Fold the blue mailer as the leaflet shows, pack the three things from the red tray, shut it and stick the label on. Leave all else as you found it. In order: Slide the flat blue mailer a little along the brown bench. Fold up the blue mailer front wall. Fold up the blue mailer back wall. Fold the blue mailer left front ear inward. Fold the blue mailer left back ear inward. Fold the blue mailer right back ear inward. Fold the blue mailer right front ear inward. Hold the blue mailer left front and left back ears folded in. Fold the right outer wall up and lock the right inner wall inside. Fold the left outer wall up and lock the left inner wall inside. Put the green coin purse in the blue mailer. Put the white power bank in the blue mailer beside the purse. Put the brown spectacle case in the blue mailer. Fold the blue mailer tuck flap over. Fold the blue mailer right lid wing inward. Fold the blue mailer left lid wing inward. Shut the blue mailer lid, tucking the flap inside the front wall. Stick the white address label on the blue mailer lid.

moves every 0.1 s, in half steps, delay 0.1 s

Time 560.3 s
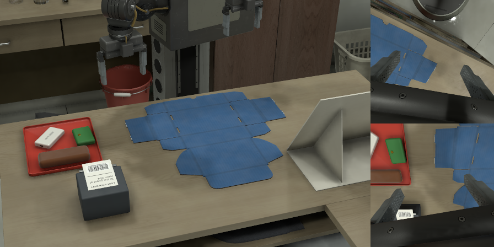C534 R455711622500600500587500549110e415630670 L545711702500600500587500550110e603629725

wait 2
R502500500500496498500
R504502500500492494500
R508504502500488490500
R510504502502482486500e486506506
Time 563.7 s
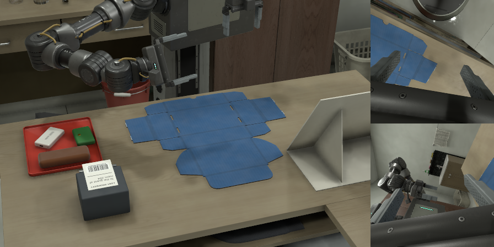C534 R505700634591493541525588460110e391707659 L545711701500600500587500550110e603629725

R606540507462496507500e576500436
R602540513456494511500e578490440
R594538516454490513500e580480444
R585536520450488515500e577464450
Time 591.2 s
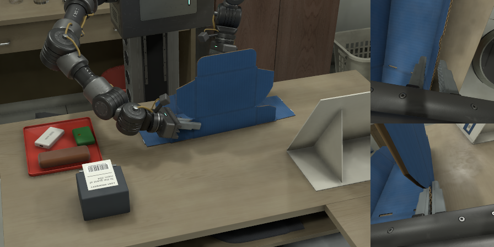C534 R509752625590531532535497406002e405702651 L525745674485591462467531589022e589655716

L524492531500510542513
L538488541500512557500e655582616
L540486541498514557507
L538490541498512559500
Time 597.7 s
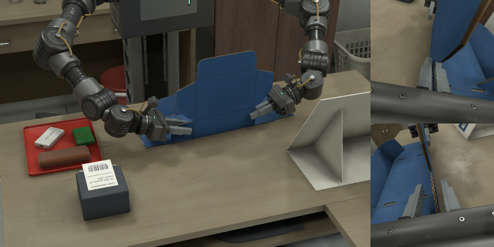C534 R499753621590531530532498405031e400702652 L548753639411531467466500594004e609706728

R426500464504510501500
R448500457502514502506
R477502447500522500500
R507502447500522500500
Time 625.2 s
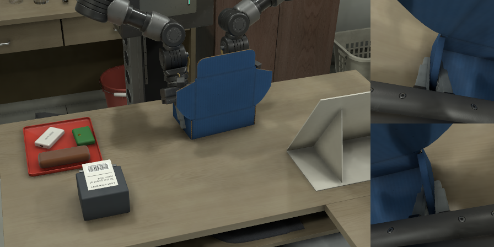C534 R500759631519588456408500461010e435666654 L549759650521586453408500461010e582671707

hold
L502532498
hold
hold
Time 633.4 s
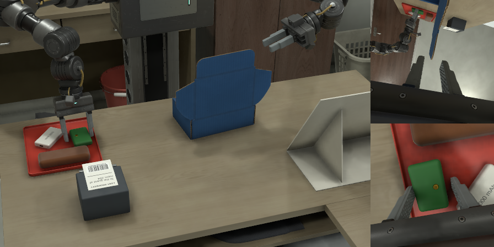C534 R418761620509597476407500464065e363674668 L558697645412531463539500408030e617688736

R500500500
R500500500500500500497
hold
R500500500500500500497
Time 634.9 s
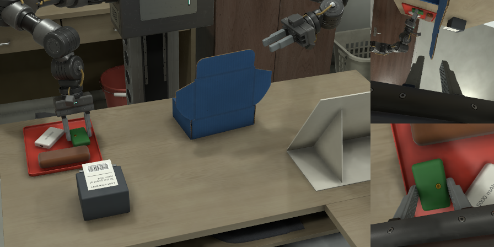C534 R418761620509597476407500464051e363674668 L558697645412531463539500408030e617688736

R502450500500500500497
R502442500500500500497
R500458500500500500497
R498482500500500500497
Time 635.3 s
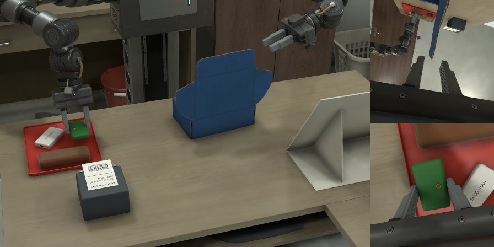C534 R418753620510597476407500464051e363671669 L558697645412531463539500408030e617688736

R498498500500500500497
R500500500500500500497
R500500500500500500497
R523494507500500500497
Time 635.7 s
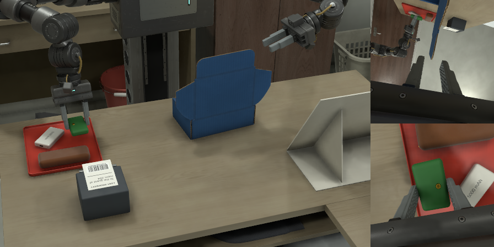C534 R418751620510597476407500464051e362670669 L558697645412531463539500408030e617688736

R561484518500500500497
R595474528
R607470532500498500497e578464465
R605472532e583462469
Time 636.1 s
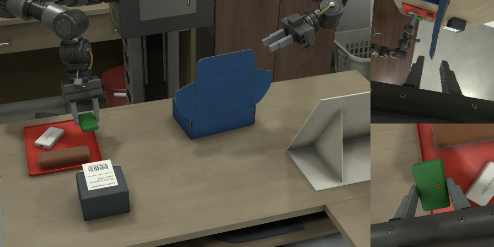C534 R428748623510597476407500464051e369667666 L558697645412531463539500408030e617687736

R603472530e585464472
R603474532500500500497e589468474
R605472530e592470477
R605474530500498500500e595470483
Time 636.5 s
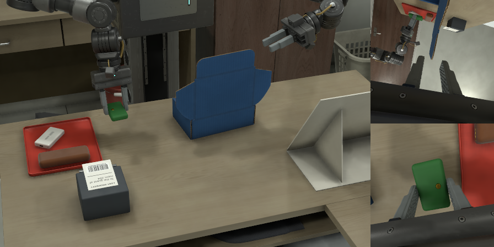C534 R449743630510597476407500463051e386660660 L558697645412531463539500408030e617688736

R603476530e600456494
R605480532e605456500
R605484532e605470502
R605492532e603486502
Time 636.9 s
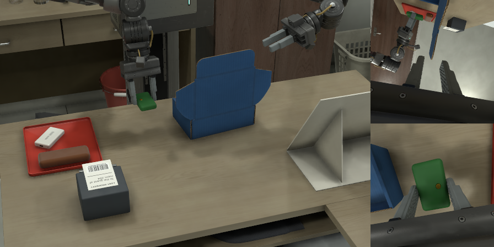C534 R471738636509597476407500463051e407652658 L558697645412531463539500408030e617687736

R607496532500498500500
R607498532
R607500532500498498500
R605502532
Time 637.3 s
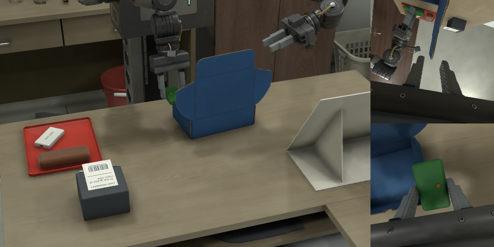C534 R492737642509597476408500462051e428650659 L558697645412531463539500408030e617688736

R605502532
R607502532
R607502532500498500500e602506539
R595510529
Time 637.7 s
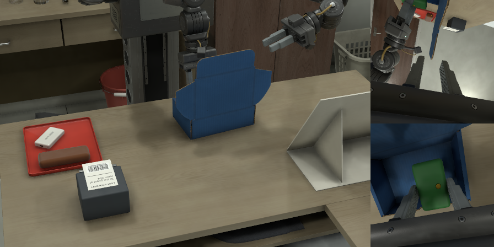C534 R513737649510597476408500462051e449652663 L558697645412531463539500408030e617688736

R573522520
R546544514
R523560505
R506572501
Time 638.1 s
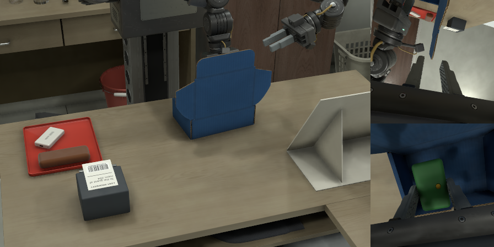C534 R529742653510597477408500461051e464656670 L558697645412531463539500408030e617688736

R500576500
R498570500
R500550500
R500530500
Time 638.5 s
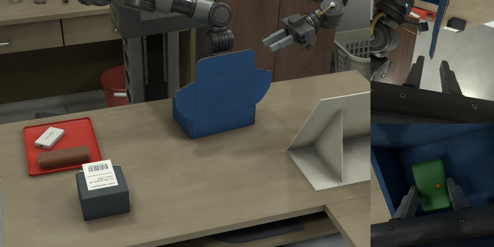C534 R530757654510597477408500461051e467666667 L558697645412531463539500408030e617688736

R498516500
R498508500500500500515
hold
hold
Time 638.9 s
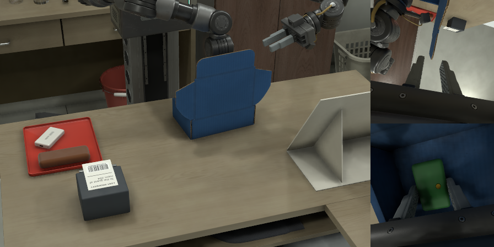C534 R530761654510597476408500461051e468669667 L558697645412531463539500408030e617688736

hold
hold
hold
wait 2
R500454500
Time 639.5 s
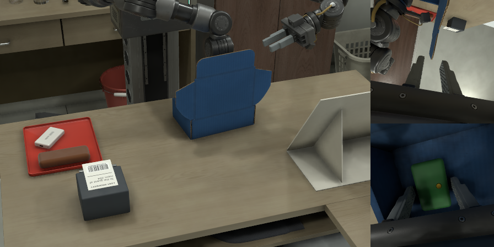C534 R530761654510597477408500461066e468669667 L558697645412531463539500408030e617688736

R498412500
R490392497498502500500
R475408495500504500500
R450432489500508500500e451440497
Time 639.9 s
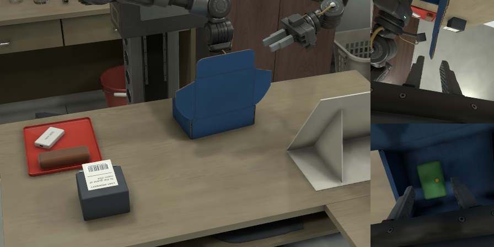C534 R529746653510597476408500461066e465661668 L558697645412531463539500408030e617688736

R425456480500512500500e434446489
R404478475500516500500e418462479
R391488472500518500500
R387494471500518500500
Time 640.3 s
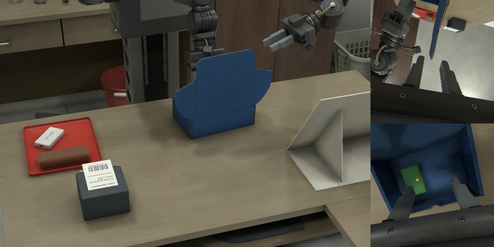C534 R513738649508596475405500470066e453650666 L558697645412531463539500408030e617688736

R387494471500518500500
R387496471502518502500
R389494473500518502500e408480494
R387496473500518502500e410472504
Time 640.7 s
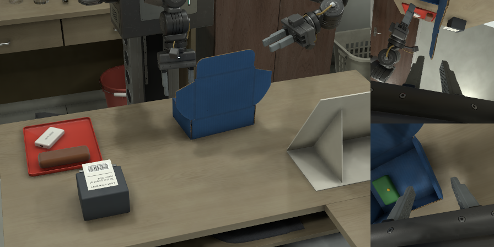C534 R491737643505597475402500482066e433649660 L558697645412531463539500408030e617688736

R387496473500518500503e408478504
R387502473500518500500e405496501
R389508473500518500500
R389514473500518502500
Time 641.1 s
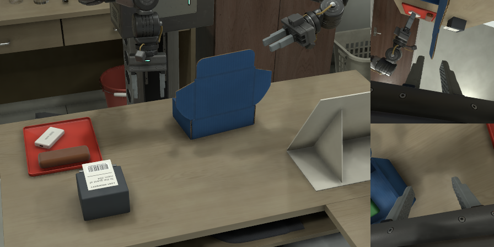C534 R468736638502596474400501494069e414645661 L558697645412531463539500408030e617687736

R389516473500518502500
R389518473500518500500
R389518473500518500500e409522514
R387518473500518500500e414520520
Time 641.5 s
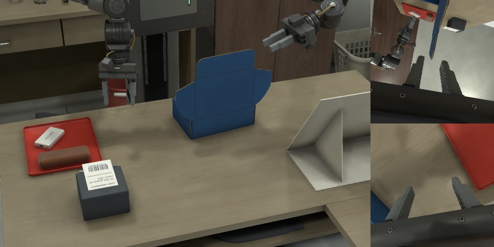C534 R446740632499597474400501507069e395650661 L558697645412531463539500408030e617688736

R387518473500520500500e416522523
R389518473500520500500
R389518473500518502500
R389518473500518502500
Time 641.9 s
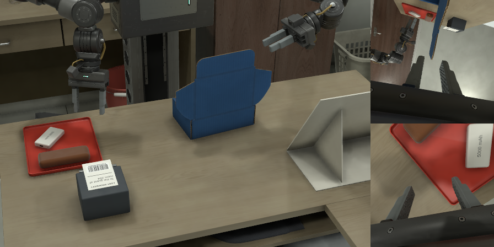C534 R424743627496597475402501520069e377654666 L558697645412531463539500408030e617688736

R387518473500518502500
R389518473500518500500e438528533
R396518476500516500500e446524532
R433510483498512500500
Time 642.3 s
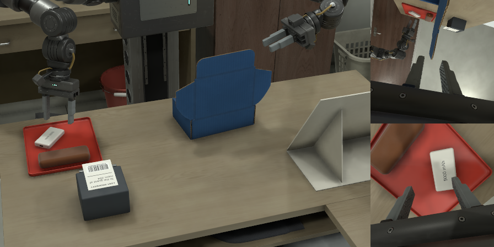C534 R402747621492597476405500532069e363661672 L558697645412531463539500408030e617688736

hold
hold
hold
R500500502
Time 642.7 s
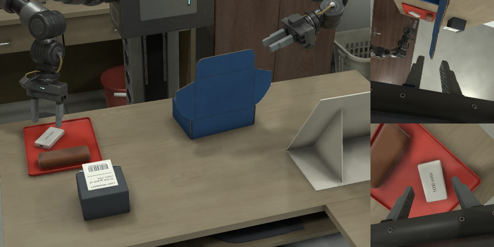C534 R396748620491597476406500535069e359663674 L558697645412531463539500408030e617687736

R498506500
R498528500
R500550500e500536488
R500558500e498542488
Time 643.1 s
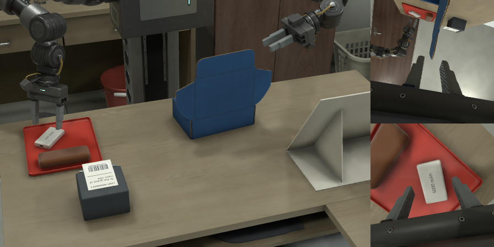C534 R396752620491597476406500535069e359664674 L558697645412531463539500408030e617688736

R500552500
R500534500
R502518502
R502506502e498514498
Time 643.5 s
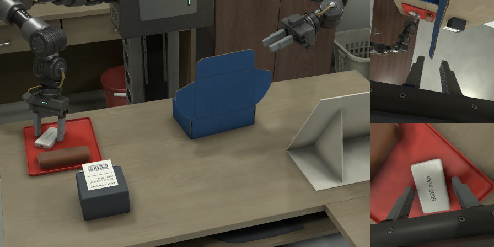C534 R396761620491597476406500535069e359671672 L558697645412531463539500408030e617688736

Re496510501
hold
R498500500500500500496
hold
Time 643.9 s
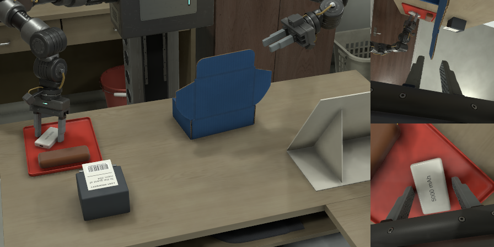C534 R396761620491597476406500535069e358672672 L558697645412531463539500408030e617688736

R500500500500500500496
hold
R500500500500500500496
hold
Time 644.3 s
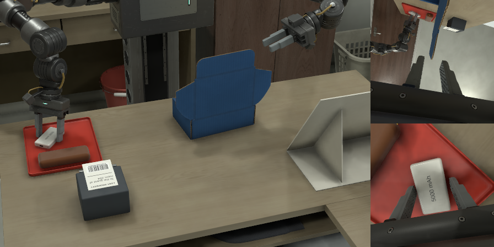C534 R396761620491597476406500535057e358672672 L558697645412531463539500408030e617688736

R500498500500500500496
hold
R500500500500500500496
R500500500
R500498500
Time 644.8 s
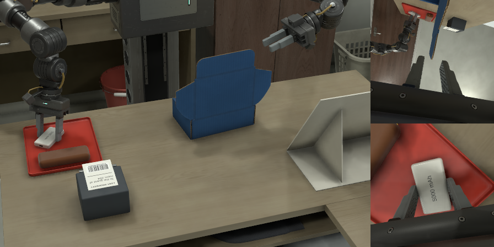C534 R396761620491597476406500535052e358672672 L558697645412531463539500408030e617688736

R500486500
R500470500500500500496
R500450500
R500440502
R502456502
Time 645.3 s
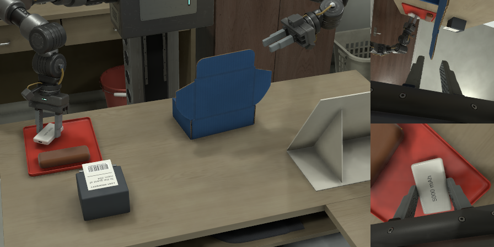C534 R396756620491597476406500535052e358670673 L558697645412531463539500408030e617688736

hold
hold
hold
hold
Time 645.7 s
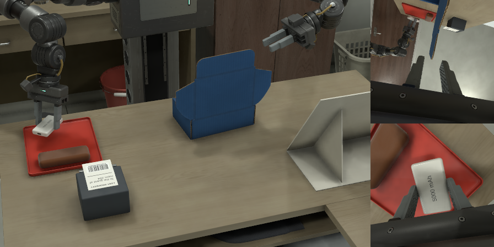C534 R396751620491597476406500535052e358668674 L558697645412531463539500408030e617688736

R542488510500492500500
R583478519500484500500e543472476
R608470522500478500500e558460470
R610470521500478500500
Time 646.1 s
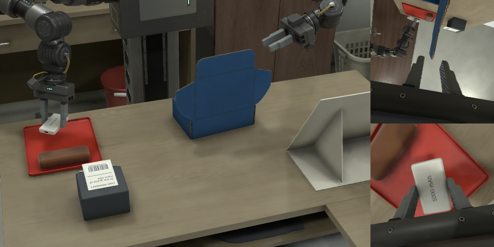C534 R403749621492597475405500531052e361666671 L558697645412531463539500408030e617688736

R608470524500480500500
R606472526500480500500
R604472524500480500500
R606474524502480500500e578468477
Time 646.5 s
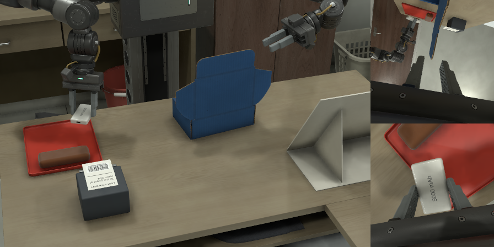C534 R425743626495596474401500516052e375659665 L558697645412531463539500408030e617688736

R608476524502480500500e585452486
R610478523500478498500e589452490
R608482524500478498500e587464490
R606488524500480500500
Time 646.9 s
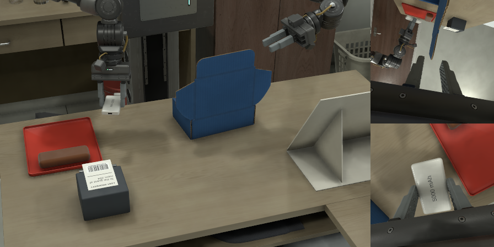C534 R447739631499597474400500502052e392650662 L558697645412531463539500408030e617688736

R608494524500480500500
R608498524500480500500
R610498523500478498500
R610500525500478498500e591498502
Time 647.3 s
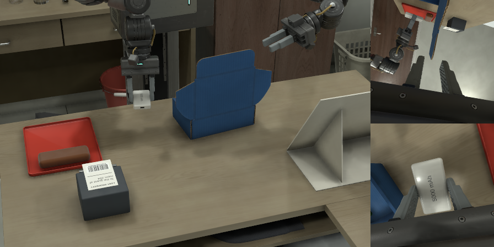C534 R468737636503597474401499488052e410648660 L558697645412531463539500408030e617687736

R608500526500480498500e594496507
R610500525500480500500
R610500525500478500500
R606506524500478500500
